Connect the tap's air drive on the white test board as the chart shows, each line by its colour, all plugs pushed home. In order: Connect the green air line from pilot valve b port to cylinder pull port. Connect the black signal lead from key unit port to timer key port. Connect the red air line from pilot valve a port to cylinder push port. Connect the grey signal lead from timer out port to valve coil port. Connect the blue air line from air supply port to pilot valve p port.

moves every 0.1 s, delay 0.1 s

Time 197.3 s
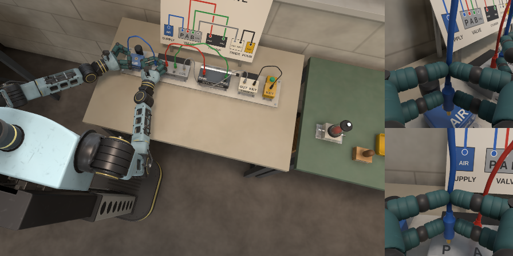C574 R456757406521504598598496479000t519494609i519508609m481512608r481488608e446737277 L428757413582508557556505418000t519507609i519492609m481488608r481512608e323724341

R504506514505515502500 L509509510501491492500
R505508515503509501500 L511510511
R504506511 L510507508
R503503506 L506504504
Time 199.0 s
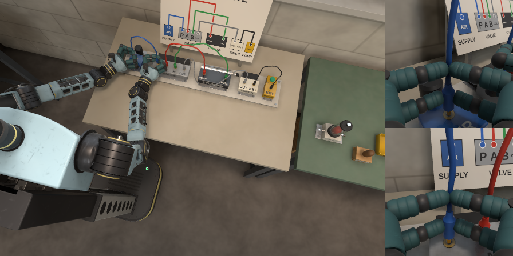C574 R458762412537500593593500463000t519494609i519508609m481512608r481488608e444735290 L431762418576500565565500424000t519507609i519492609m481488608r481512608e337725340

R500505499 L500504499
L500503499
hold
R500502500
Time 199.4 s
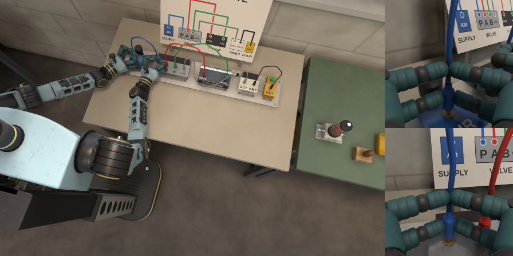C574 R458763412537500593593500463000t519494609i519508609m481512608r481488608e444735291 L432763418576499565565500424000t519507609i519492609m481488608r481511608e339724341

hold
hold
hold
R500503499t500508493i500486489m500487490r500512491 L500504499t500491493i500513489m500513491r500488491
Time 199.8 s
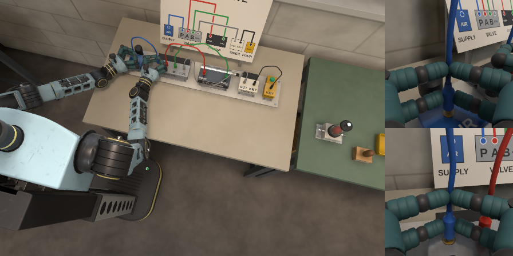C574 R458764413537500593593500463000t519494609i519508609m481512608r481488608e444734291 L432764418576500565565500424000t519507609i519492609m481488608r481511608e339724341

R499506499t500511491i500483486m500484487r500516488 L500506498t500489491i500516486m500516488r500485488
R499508500i500483485m500484486r500516487 L500509498t500489490i500517485m500516486r500484487
R500510500 L500510499
R500511500t500511490m500484486 L500510499
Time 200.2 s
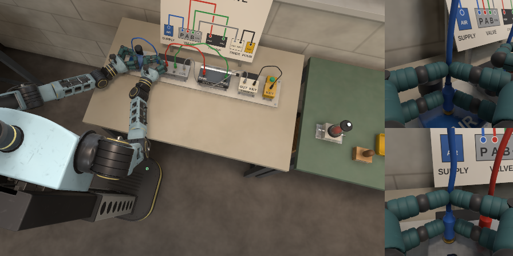C574 R458765413537500593593500463000t519494609i519508609m481512608r481489608e445734292 L432765418576500565565500424000t519507609i519492609m481488608r481511608e340724341

R500512500 L500511500
hold
R500507500
R500504500 L500503500
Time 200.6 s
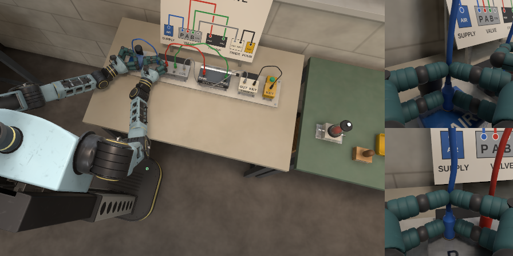C574 R458766413537499593593499463000t519494608i519507609m481512608r481489608e445734293 L432766418576499565565500424000t519507608i519492609m481488608r481511608e343723341

R500501500 L500500500
L500499499
hold
R500501499
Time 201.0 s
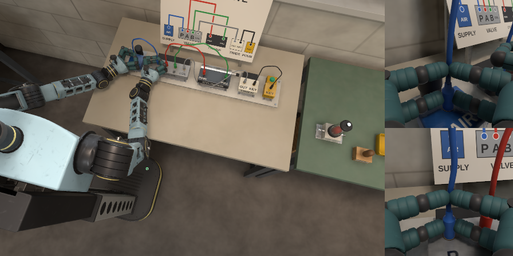C574 R458766413537500593593500463000t519494608i519507609m481512608r481489608e445734293 L432766418576500565565500424000t519507608i519492609m481488608r481511608e342723341

hold
hold
hold
Rt500509492i500485487m500485488r500514489 Lt500491492i500514487m500515488r500486489
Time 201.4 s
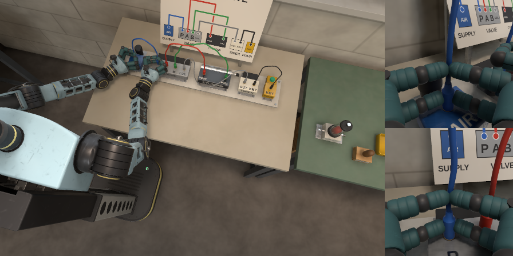C574 R458766413537500593593500463000t519494608i519507609m481512608r481489608e445734292 L432766418576500565565500424000t519507608i519492609m481488608r481511608e341724341

Rt500501497i500495494m500494495r500506495 Lt500499496i500505494m500507494r500495495
Rt500491500i500507499m500504500r500496500 Lt500509500i500493499m500497500r500505500
Rt500489500i500512500m500508501r500492501 Lt500511501i500488501m500493501r500508501
Rt500487501i500513501m500508501r500491502 Lt500512502i500487502m500492502r500509502
Rt500493501i500508501m500506501 Lt500507501i500492501m500493501
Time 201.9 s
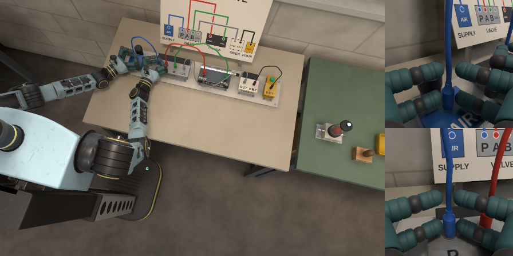C574 R458767413537500593593500463014t519485608i519515608m481517608r481484608e445734292 L432766418576500565565500424014t519516609i519485608m481484608r481516608e341724341

Ri500503501m500502501r500497501 L499499499t500503500m500497500r500503500
Rr500500501 Lm500500499
R498499495r500501500 L496499496t500499500i500501500m500501500r500499500
R496498489t500501500 L491498492i500501500
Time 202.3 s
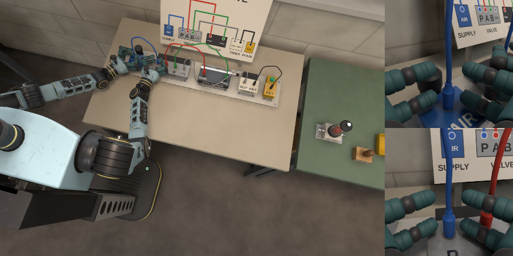C574 R458766413537500593593500463024t519480609i519520609m481520609r481480610e445734292 L432766418576500565565500424024t519520609i519480609m481480609r481520609e341724341

R493497479 L486497484
R489495470 L481495475
R486493460 L478493464
R485490451 L477490455
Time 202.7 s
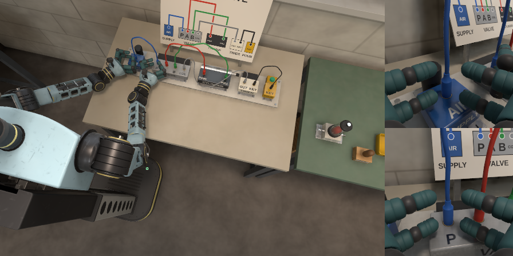C574 R455766406537500593593500463023t519481609i519520609m481520610r481480609e444736286 L427766413576500565565500424022t519519609i519481609m481480609r481519609e334727338

R485490445t500491503i500508503m500508503r500492503 L478489448t500508503i500491503m500492503r500508503
R485490442e496498444 L479489444
R486491445m500507502 L482490445t500507502
R488492451 L485491451i500497501
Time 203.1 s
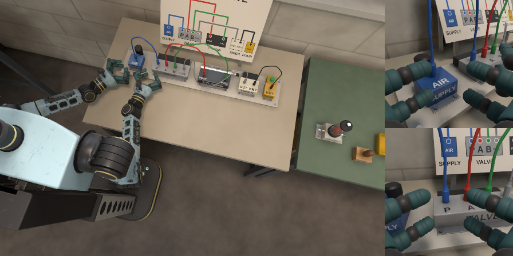C574 R450763389536501593593500464036t519473612i519526612m481526612r481475612e440736269 L420763397576501565565500424036t519526612i519474611m481474612r481525612e321732324

R491494463 L490493463
R495496478 L494496478r500501500
hold
hold
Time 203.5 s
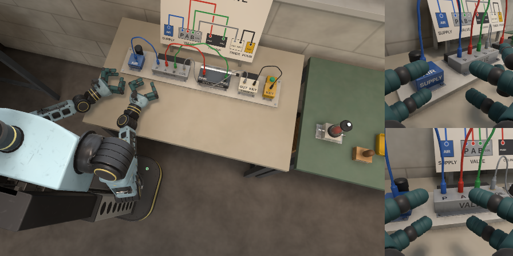C574 R448761378536500593593500464039t519472612i519527612m481528612r481473612e440734256 L417761385576500565565500424039t519528612i519473612m481473612r481527612e314734312

hold
hold
hold
hold
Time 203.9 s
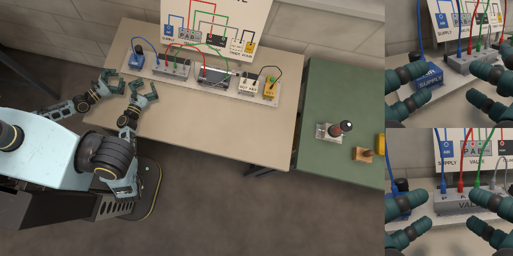C574 R448761378537500593593500463039t519472612i519528612m481528612r481473612e440734256 L417761385576500565565500424039t519528612i519473612m481472612r481528612e314734312

hold
hold
hold
hold
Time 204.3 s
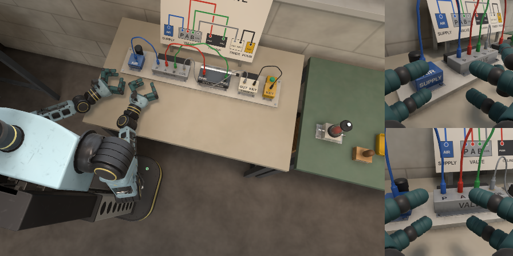C574 R448761378537500593593500463039t519472612i519528612m481528612r481473612e440734256 L417761385576500565565500424039t519528612i519473612m481472612r481528612e314734312

hold
hold
hold
hold
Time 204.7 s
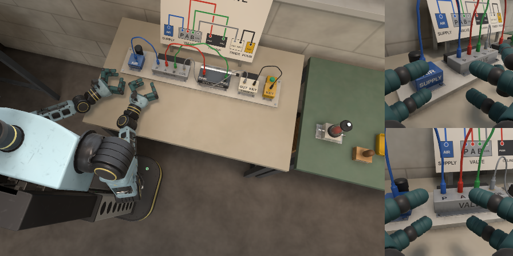C574 R448761378537500593593500463039t519472612i519528612m481528612r481473612e440734256 L417761385576500565565500424039t519528612i519473612m481472612r481528612e314734312

done
